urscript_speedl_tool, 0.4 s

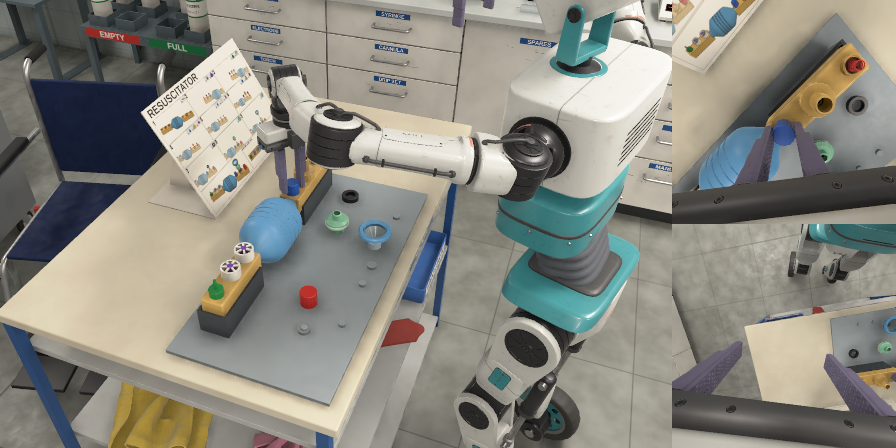R 314 581 1469, 0 100 0, -64 0 -77, 128. L -109 869 1191, 0 100 0, 85 0 52, 32. Base. Camera 984, -1 64 77, 100 1 0

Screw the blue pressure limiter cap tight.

speedl(in_tool([0.000, 0.000, 0.000, 0.00, 0.00, 0.00]), a=5) # right
rq_move(0) # right
speedl(in_tool([0.001, 0.001, 0.001, 0.00, 0.00, 2.16]), a=5) # left
rq_move(209) # left
set_base([0.000, 0.000, 0.000])
